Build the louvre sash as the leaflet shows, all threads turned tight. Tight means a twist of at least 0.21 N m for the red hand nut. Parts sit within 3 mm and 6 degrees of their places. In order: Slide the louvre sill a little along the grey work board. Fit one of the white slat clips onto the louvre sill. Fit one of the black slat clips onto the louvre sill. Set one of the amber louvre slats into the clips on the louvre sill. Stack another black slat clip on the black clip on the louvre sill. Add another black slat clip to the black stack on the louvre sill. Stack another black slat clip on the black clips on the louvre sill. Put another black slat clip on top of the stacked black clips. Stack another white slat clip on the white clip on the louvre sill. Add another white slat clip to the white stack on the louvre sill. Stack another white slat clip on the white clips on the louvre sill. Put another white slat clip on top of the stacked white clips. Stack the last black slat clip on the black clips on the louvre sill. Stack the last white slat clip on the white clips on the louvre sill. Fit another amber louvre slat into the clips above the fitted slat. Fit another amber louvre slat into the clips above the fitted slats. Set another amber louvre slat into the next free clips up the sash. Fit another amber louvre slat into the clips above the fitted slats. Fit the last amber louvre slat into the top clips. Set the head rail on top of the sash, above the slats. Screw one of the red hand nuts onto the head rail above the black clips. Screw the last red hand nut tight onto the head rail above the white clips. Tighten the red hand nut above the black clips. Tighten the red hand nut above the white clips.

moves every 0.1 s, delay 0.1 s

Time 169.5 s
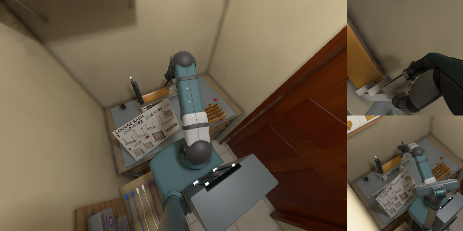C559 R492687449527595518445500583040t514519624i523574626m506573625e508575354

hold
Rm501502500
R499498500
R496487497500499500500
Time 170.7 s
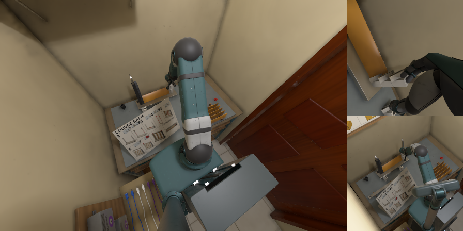C559 R498675431532592522439502579052t515514624i524580626m506580625e510557343

R549525524501509500500
R543530537501508500500
R537532543502507500500
R532533544502505499500
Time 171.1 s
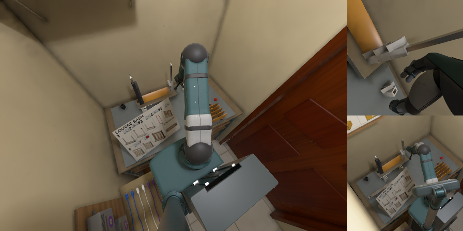C559 R516686441535592520448501586052t515514624i524580626m506580625e518565350

R527531542502504499500
R520525535
R513518525502501499500
R507509514
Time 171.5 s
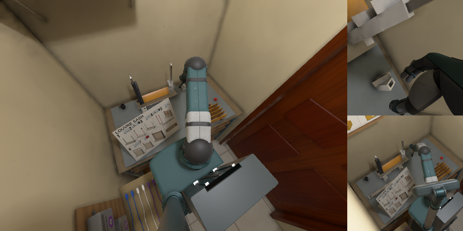C559 R526697456537591519453501588052t515514624i524580626m506580625e522584359

R502503505501500500500
hold
hold
R495509505
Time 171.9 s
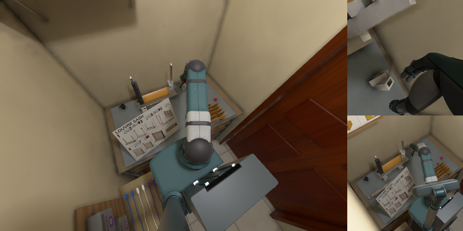C559 R527699459537591520453500588052t515514624i524580626m506580625e523588361

R491519511500499500500
R489526515500498500500
R491525514
R496523510
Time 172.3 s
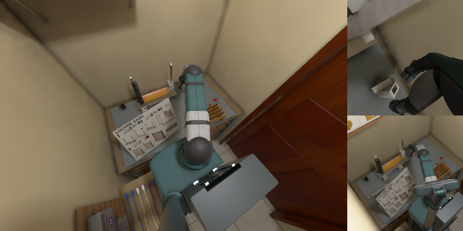C559 R524707463537591520451500587052t515514624i524580626m506580625e522596363

R501519506
R504517504500501500500
R505514502t500506500i500494500m500494500
R504510501t500512500i500488500m500488500
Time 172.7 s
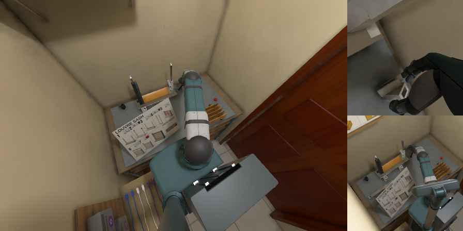C559 R525715466536591520452500588052t515514624i524580626m506580625e522607365

Rt500512500i500488500m500488500
R501501500t500510500i500494500m500494500
Rt500503500i500495500m500495500
Rt500500499i500497499m500498499
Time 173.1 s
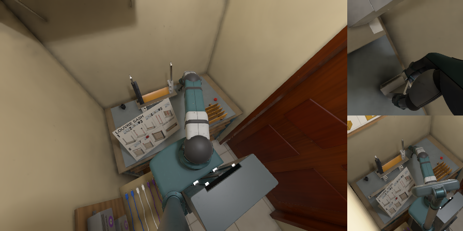C559 R525716466537591520452500588030t515524625i524569626m506569626e523609365

Rt501505498i500495498m500496498
R500498500t502512497i499494498m500495498
R499487499t502513497
R498473498
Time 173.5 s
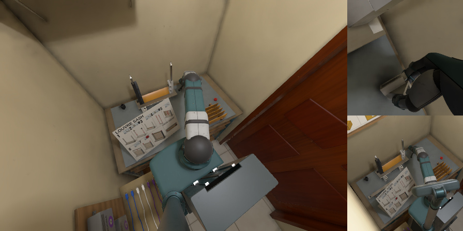C559 R525715465537591520452500588028t515524624i524567625m507567625e523608365

R495459496500501501500i499494499m499495499
R492450494499501502500t501512498
R490443492499501502500
R489439490499501503500
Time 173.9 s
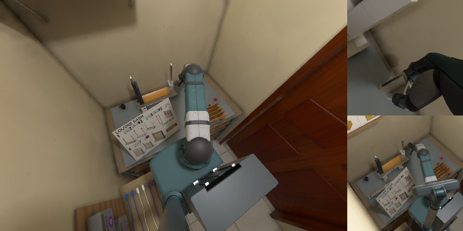C559 R523698464535592519453499588028t515525624i523567625m506567625e522595363

R489437489498501503500
R489437489498501503500
R489437490498501502500
R488438490498501502500
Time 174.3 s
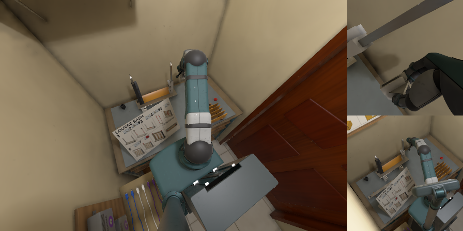C559 R518673459532593518454499589028t515525624i523567625m506567625e520574355

R487438489498501503500
R486438489498501503500
R484438490498501503500
R482439490498500502500
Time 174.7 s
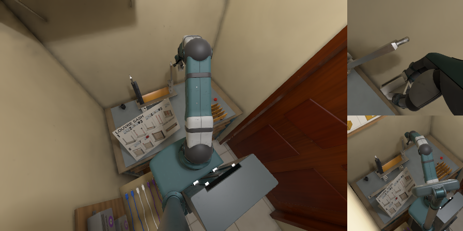C559 R513647455529595515455499589028t515525624i523567625m506567625e518559345

R477442490498500503500t500512497m500495498
R471448491498499503500
R466463493498498503500
R465479495499498503500
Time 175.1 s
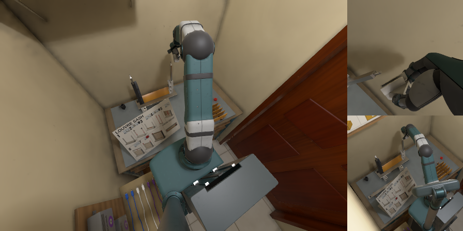C559 R502625451525596513454499589028t515525624i523567625m506567625e516550336

R474497497
R486507498500499501500
R494508499
hold
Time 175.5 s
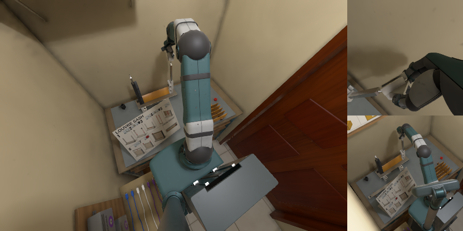C559 R494624449522597513453499588028t515525624i523567625m506567625e513549335

hold
hold
R500505500499501500500
R501510500497501500500
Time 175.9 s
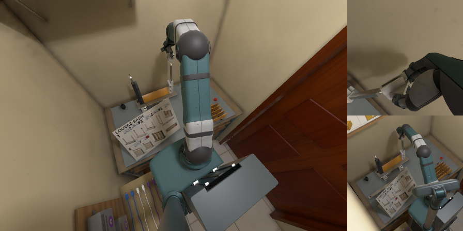C559 R493624449522597513453499588028t515525624i523567625m506567625e513549335

R500513500
R500512500
R499512500
R499512499
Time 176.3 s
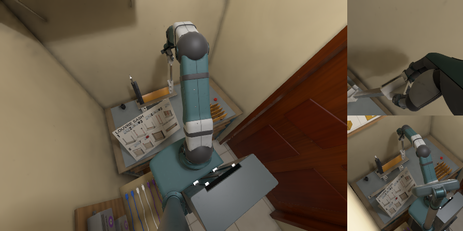C559 R493629449522597510453501588028t515525624i523567625m506567625e512551336

R498513499
R498515499
R498518499500499500500
R498521499
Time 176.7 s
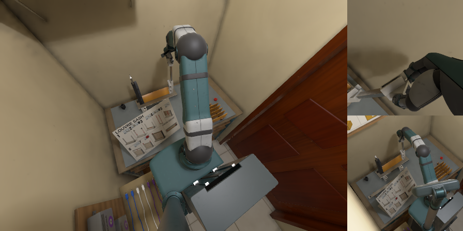C559 R492635449522597510453501588028t515525624i523567625m506567625e512552338

R498524499502497498500
R498528498503494496500
R498529499504493495500
R499531499504493495500
